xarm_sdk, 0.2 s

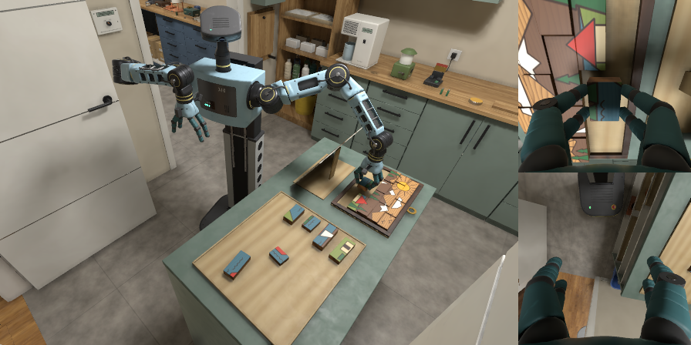R 348 29 1169, 0 0 -100, 0 100 0, 112, tips 19 -66 131, 19 66 131, -19 66 131, -19 -66 131. L 22 699 930, 0 0 -100, -27 -96 0, 39, tips 19 27 131, 19 -28 131, -19 -28 131, -19 28 131. Base. Camera 1062 682 1787, -67 -33 -66, -46 89 2
right.set_servo_cartesian([347.7, 28.6, 1169.2, -179.9, -0.1, 180.0])
right.set_gripper_position(850)
right.move_thumb(18.6, -65.8, 131.2)
right.move_index(18.6, 65.7, 131.2)
right.move_middle(-18.6, 65.7, 131.2)
right.move_ring(-18.6, -65.7, 131.2)
left.set_servo_cartesian([22.5, 698.8, 930.2, 179.8, 0.2, -15.6])
left.set_gripper_position(299)
left.move_thumb(18.8, 27.4, 130.6)
left.move_index(18.6, -28.1, 131.0)
left.move_middle(-18.6, -27.7, 131.1)
left.move_ring(-18.6, 27.8, 130.9)
base.move(0.0, 0.0, 0.0)

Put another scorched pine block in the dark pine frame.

right.set_servo_cartesian([347.3, 28.7, 1169.3, -179.9, -0.1, 180.0])
left.set_servo_cartesian([22.3, 698.9, 913.3, 179.8, 0.3, -15.6])
left.set_gripper_position(188)
left.move_thumb(18.8, 18.8, 128.5)
left.move_index(18.6, -13.2, 127.2)
left.move_middle(-18.6, -12.9, 127.2)
left.move_ring(-18.6, 13.0, 127.2)
base.move(0.1, 0.0, 0.0)
